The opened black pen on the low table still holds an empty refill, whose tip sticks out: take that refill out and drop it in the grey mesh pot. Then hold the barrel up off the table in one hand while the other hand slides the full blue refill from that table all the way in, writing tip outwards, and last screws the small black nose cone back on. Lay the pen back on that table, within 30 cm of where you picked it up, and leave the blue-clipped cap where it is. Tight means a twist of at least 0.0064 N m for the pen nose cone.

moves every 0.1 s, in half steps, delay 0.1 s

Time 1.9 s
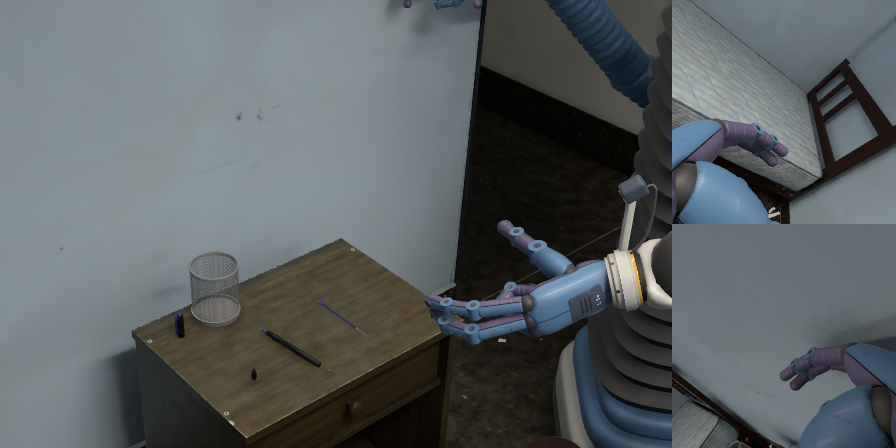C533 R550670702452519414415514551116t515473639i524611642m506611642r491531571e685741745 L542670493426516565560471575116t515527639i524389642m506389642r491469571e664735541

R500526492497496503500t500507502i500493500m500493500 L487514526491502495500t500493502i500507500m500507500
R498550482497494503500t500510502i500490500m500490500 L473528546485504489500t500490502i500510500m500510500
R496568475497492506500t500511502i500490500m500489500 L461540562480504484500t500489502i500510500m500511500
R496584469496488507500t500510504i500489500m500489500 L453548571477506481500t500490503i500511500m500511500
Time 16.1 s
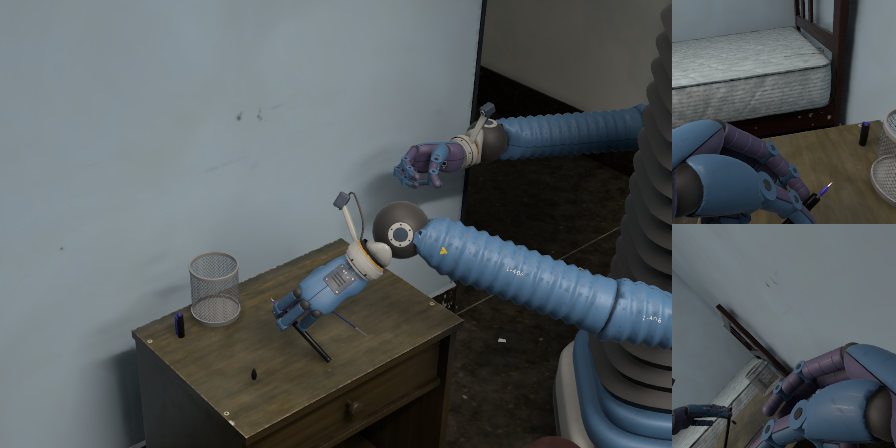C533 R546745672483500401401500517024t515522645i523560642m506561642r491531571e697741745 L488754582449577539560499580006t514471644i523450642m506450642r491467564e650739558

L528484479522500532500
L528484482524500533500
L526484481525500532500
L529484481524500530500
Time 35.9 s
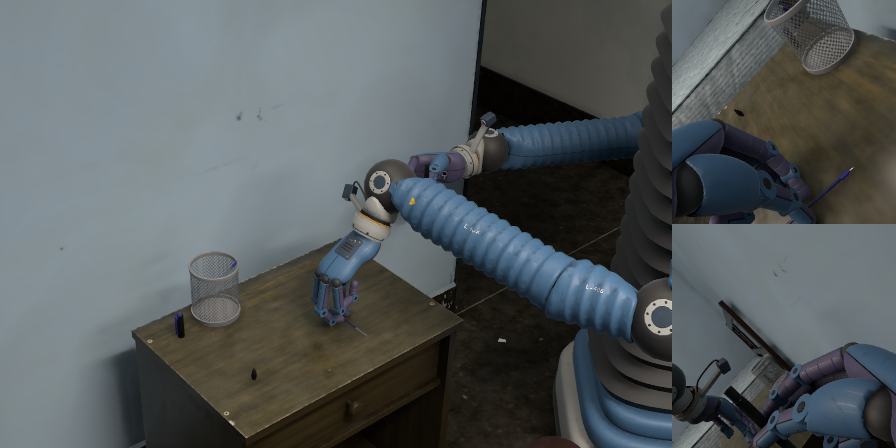C533 R545746663483499401401500517006t515532644i524553643m506553642r490536558e696742741 L507769602504600504574495567003t515469644i524451642m506451642r491469571e620721539

Lm500503500
Lt500499500i500501500m500501500
Lt500497500i499502499m500502499r500499499
Lt500494500i499503499m500503498r500500496
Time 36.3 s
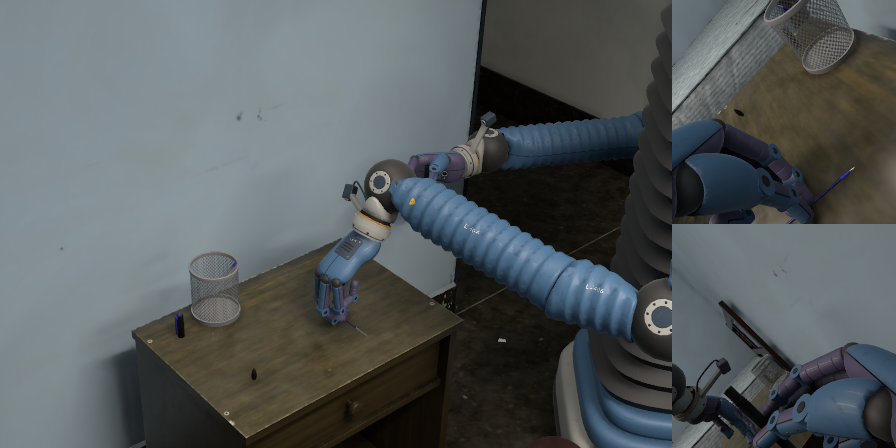C533 R545746663483499401401500517006t515532644i524553643m506553642r490536558e696742741 L507769602504600504574495567000t515466644i524454642m506453643r491469571e620721539

Lt500493500
Li499503499r500500496
Lr500499496
Lm500504498
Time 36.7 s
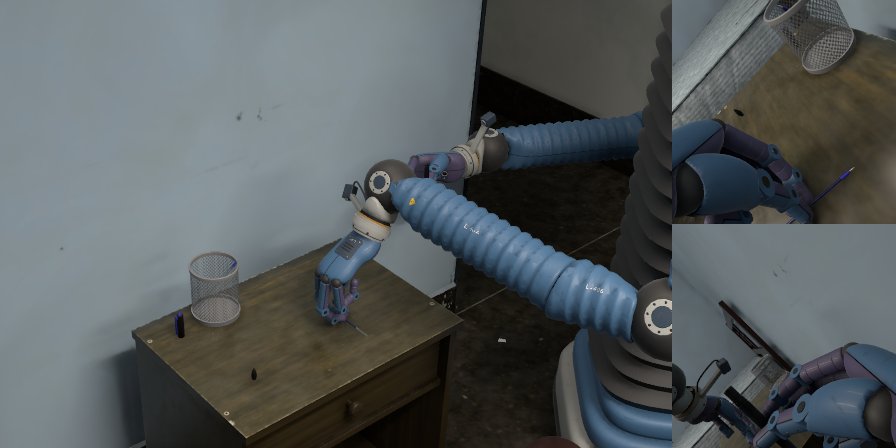C533 R545746663483499401401500517006t515532644i524553643m506553642r490536558e696742741 L507769602504600504574494567000t515465644i524455642m506454642r491469566e620721539

Lt501493499r500499497
hold
L509500505500508500500r500499498
L516500509500518500500
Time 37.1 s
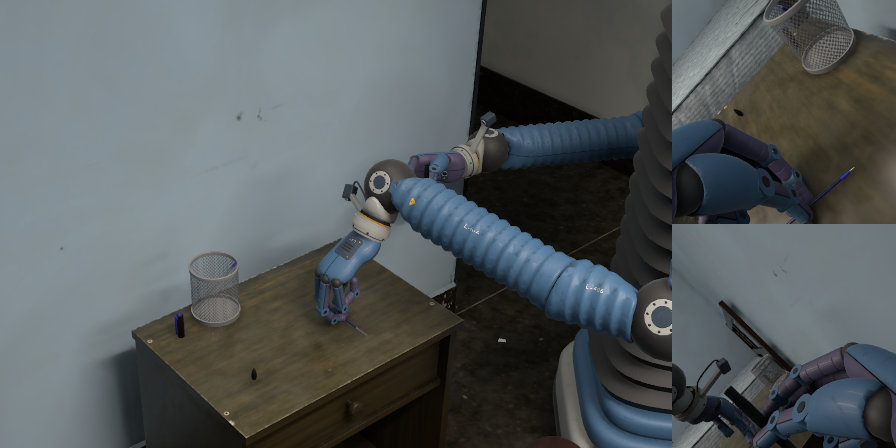C533 R545746663483499401401500517006t515532644i524553643m506553642r490536558e696742741 L507769602504600504574494567000t515465644i524455642m506454642r491467563e620721539

L522500515500528500500
L526500516500532500500e509488467
L527500517500534500500
L529500519500534500500
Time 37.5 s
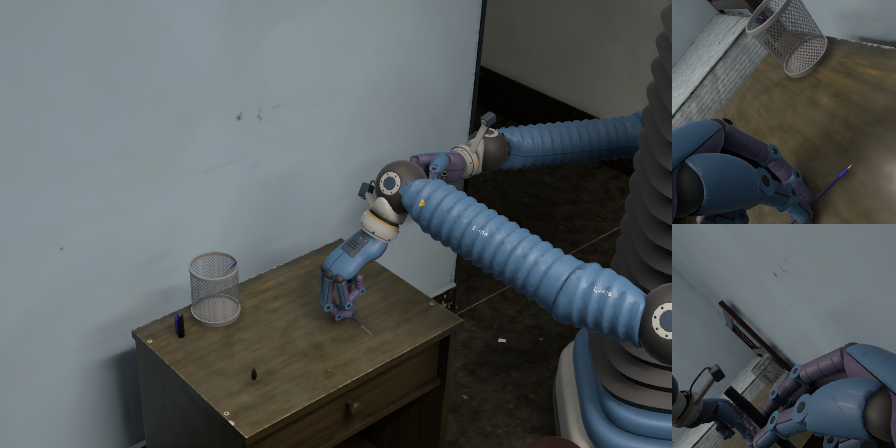C533 R545746663483499401401500517006t515532644i524553643m506553642r490536558e696742741 L511769605504600503586495551000t515465643i524455642m507454642r491467561e622719532

L529500519500536500500
Rt502515499i498490496m500492496 L529500519500536500500
L527500517500536500500i499504498r500499499
L529500519501536499500t501492499m499505498
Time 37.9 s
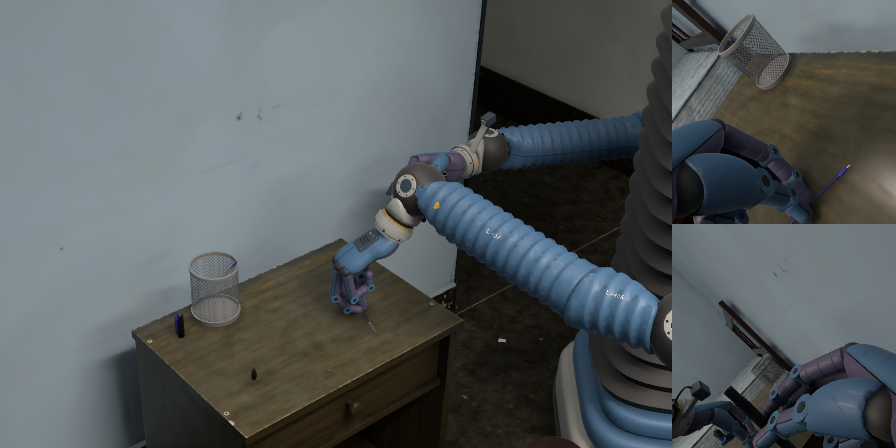C533 R545746663483499401401500517006t515532644i524552643m506553642r490536558e696742740 L516769609504600501596495528000t515465643i524455642m507454642r491467561e625716526

L529500519501534499500i499505498r500499498
L529500519500534500500r499499498e500480470
L529500519500536500500t501493500i499504499m500504498
L527500517500536500500
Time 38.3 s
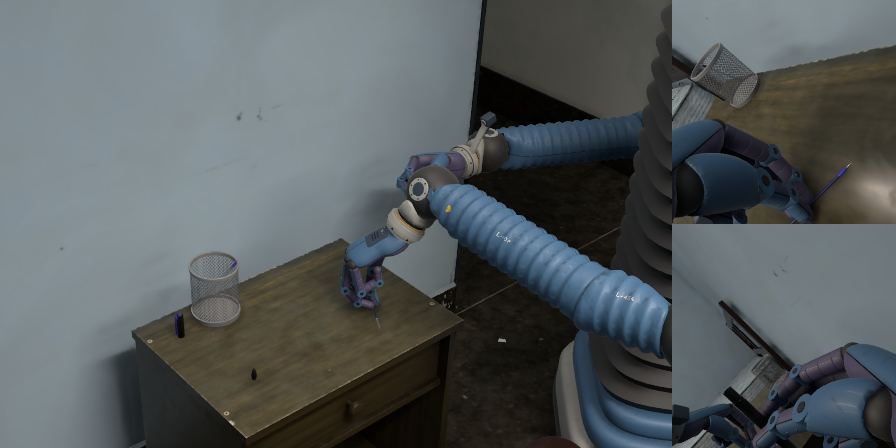C533 R545746663483499401401500517006t515532644i524552643m506553642r490536558e696742740 L521769612505600500600495504000t515465643i524455642m506454642r491465559e625712520

L529500519501536499500r500500501
L527500517501536499500
L527500517501536499500
L527500517500534500500
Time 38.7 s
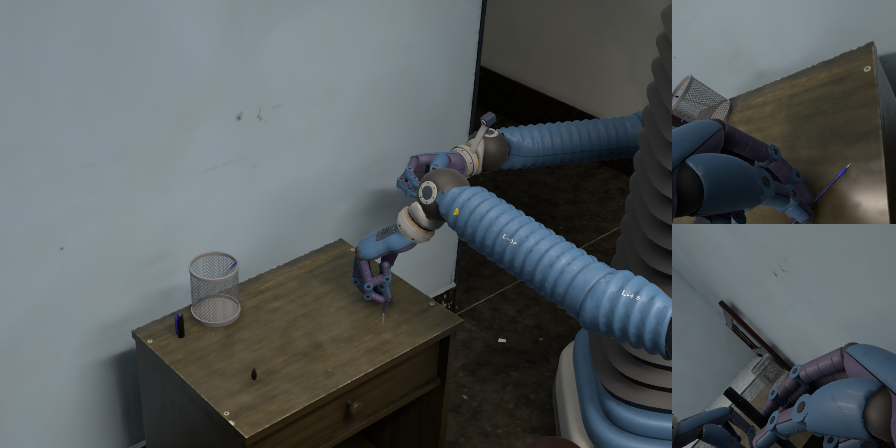C533 R545746663483499401401500517006t515532644i524552643m506553642r490536558e696742740 L526769616505600499598495479000t515465644i524455642m506455642r491465560e625709515

L529500519500534500500
L529500519500536500500
L527500517500536500500m500503498r500501501
L527500517500534500500
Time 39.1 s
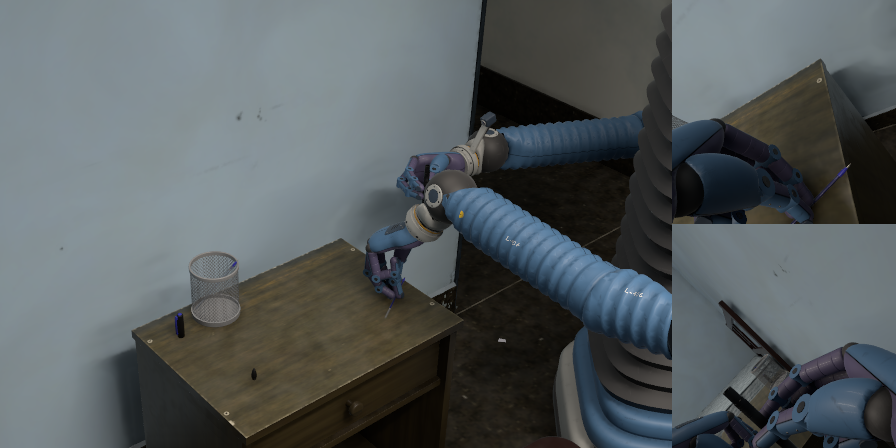C533 R545746663483499401401500517006t515532644i524552643m506553642r490536558e696742740 L532769619504600498590495456000t515465644i524455642m506455642r491465560e624705511

L525500518501530499500
L520500513501524499500m500502499
L513500507500514500500
L507500501500506500500
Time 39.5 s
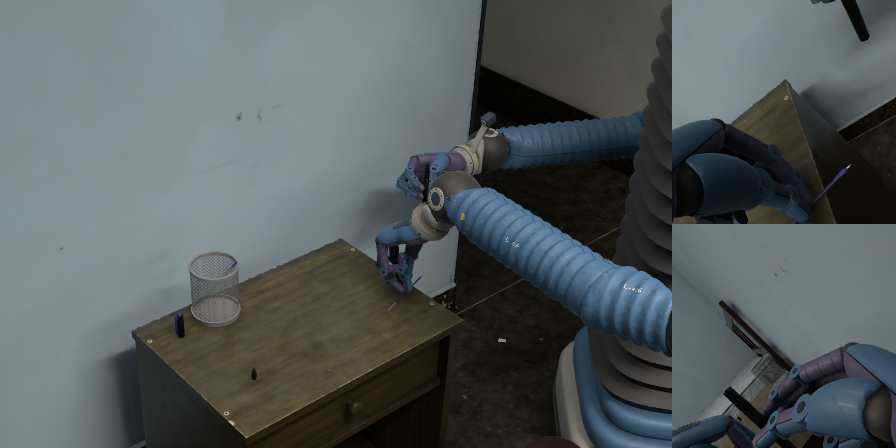C533 R545746663483499401401500517006t515532644i524552643m506553642r490536558e696742740 L535769622504600497580495441000t515465644i524455642m506455642r491466561e622702509

hold
hold
Rt503515499m499491495 Lt502493499
L501496501
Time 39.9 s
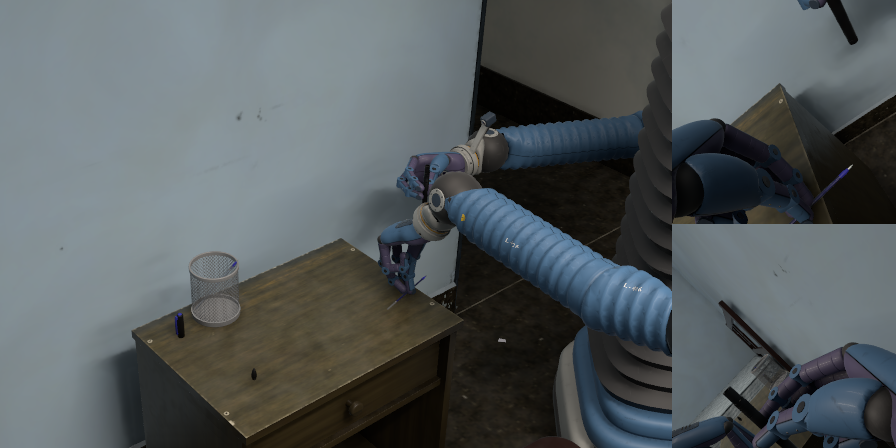C533 R545746663483499401401500517006t515532644i524552643m506553642r490536558e696742740 L536769622504600497579495439000t515465644i524455642m507454642r491466561e622702509

hold
Lm499504498
Lt500493499i499504498
Lt500494500m500503499
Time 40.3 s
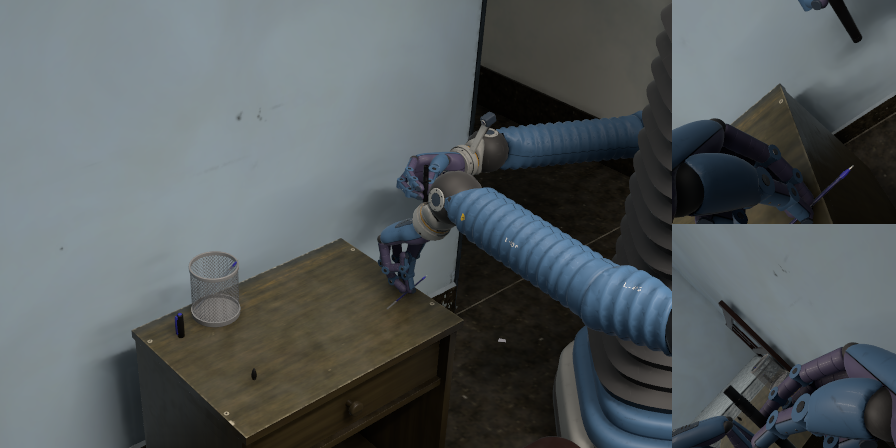C533 R545746663483499401401500517006t516531644i524552643m506552642r490536558e696742740 L536768622504600497579495439000t516464643i524455643m506454642r491466561e622702509

Lt500497500i499502500m500501500
Lt501500500i499500500m501500500
Lt501500500i500499500m500499500
Lt501501500i500499500m500498500
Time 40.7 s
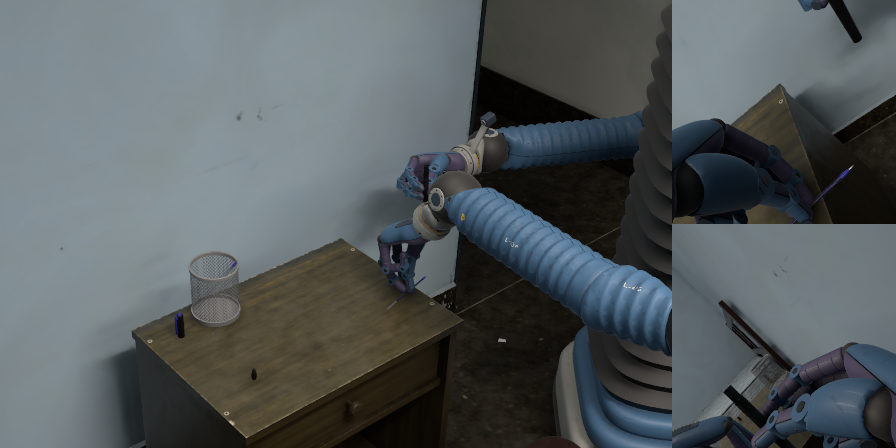C533 R545746663483499401401500517006t516531644i524552643m506552642r490536558e696742740 L536768622504600497579495439000t515465644i524455643m506454642r491466561e622702509

Rt501515499m500493497 Lt500503501i500495500m500496500r500501503
Lt500505501i501494500m500495500r500501504
Lt499508501i501490500m500492500r501502506
Lt499508500i501491499m500493500r501501506
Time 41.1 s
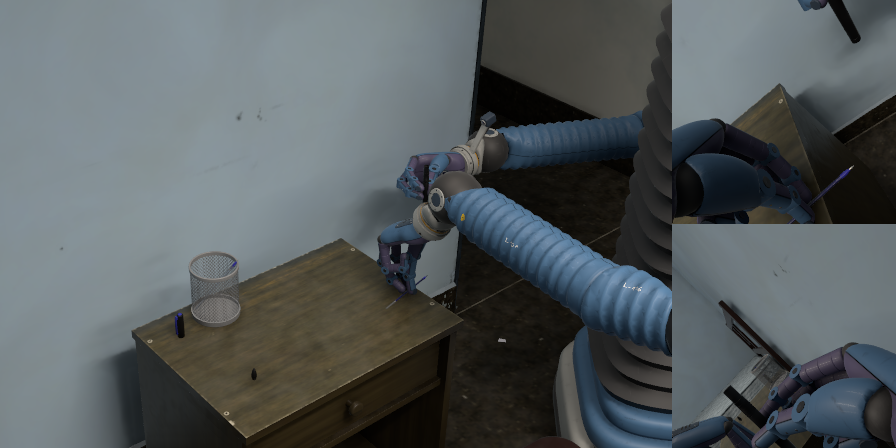C533 R545746663483499401401500517006t516531644i524552643m506552642r490536558e696742740 L536769622504600497579495439004t515469644i524450643m506450642r491467564e622702509

Lt499507500i500492499m500495500r500501505
Lt500505500i499497500
Lt500501500i499500501
hold
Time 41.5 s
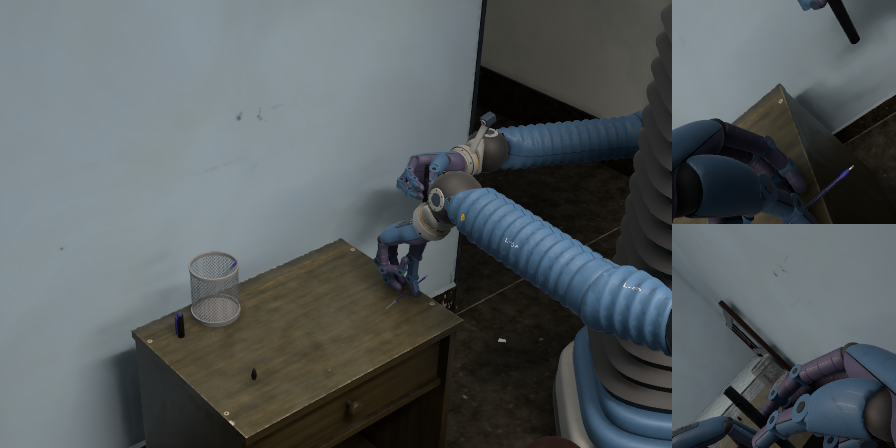C533 R545746663483499401401500517006t516531644i524552643m506552642r490536558e696742740 L536769622504600497579495439019t515477645i524442643m506443642r491468570e622702509

Lt501500500i500501500
L501496501i500501500
Lt500496500i499503499m500502499r500500499
Lt500494500i499503499r500500496
Lt499499500i500499500m500499500r501500500
Lt500501500i501498501r500500502
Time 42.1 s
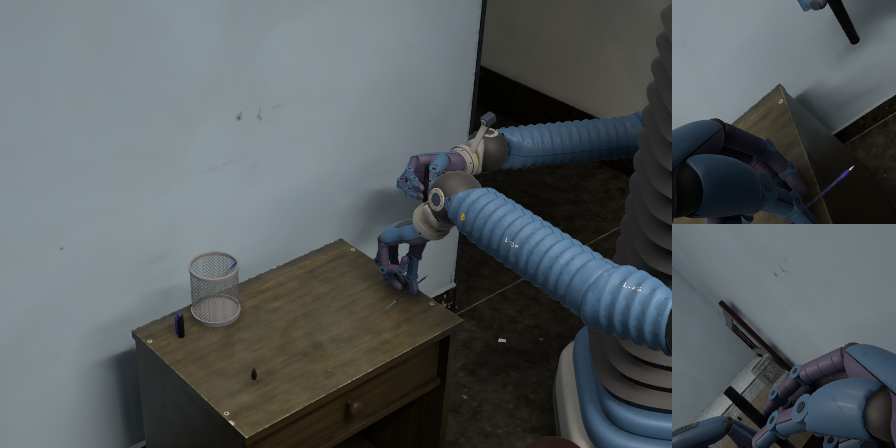C533 R545746663483499401401500517006t516531644i524552643m506552642r490536558e696742740 L536768622504600497579495439013t515472645i523445642m506445641r491468567e622702509

Lt500502500
hold
L503496500i500501499
Rt500515499m500492496
L501496501
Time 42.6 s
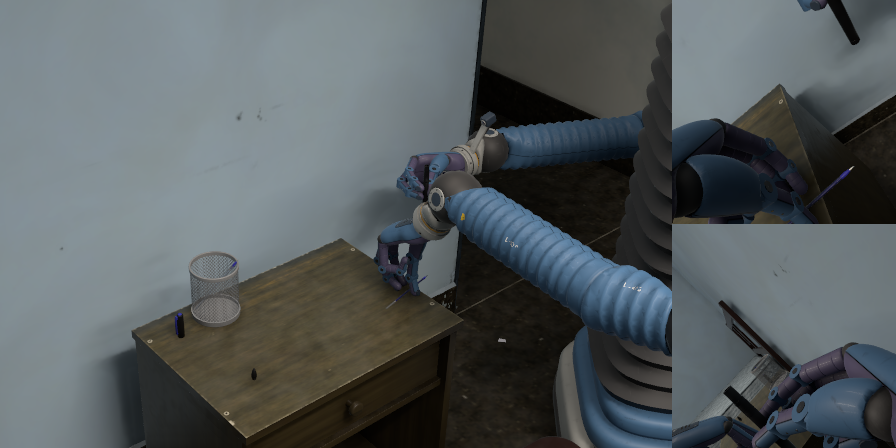C533 R545746663483499401401500517006t515531644i524552643m506552642r490536558e696742740 L536768622504600497579495439016t515474645i524443642m506443642r491468570e622702509

L502496504499500501500
L509492511493500507500
L518492519485498513500
L525496529479496519500
